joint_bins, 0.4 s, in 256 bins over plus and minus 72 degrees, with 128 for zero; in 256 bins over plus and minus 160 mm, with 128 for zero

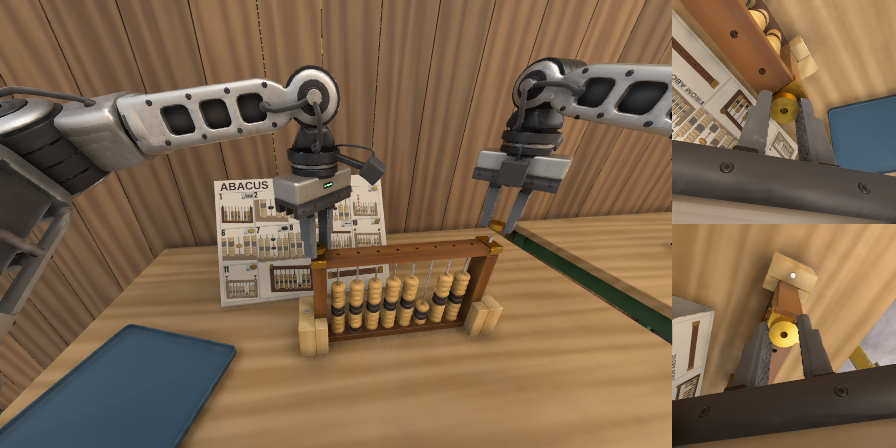R joints 115 17 -104 53 -67 100 -116, 555 -143 239, 0 0 -100, -49 -87 0, 25. L joints 117 39 -94 101 -67 98 131, 413 147 222, 0 0 -100, -93 38 0, 23. Torso joints 316. Base. Head 17 27. Camera 127 27 419, 85 27 -45, 30 -95 0

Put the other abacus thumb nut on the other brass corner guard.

128 130 128 134 128 127 132 1 128 128 128 128 128 128 128 0 128 128 128 128 128 128
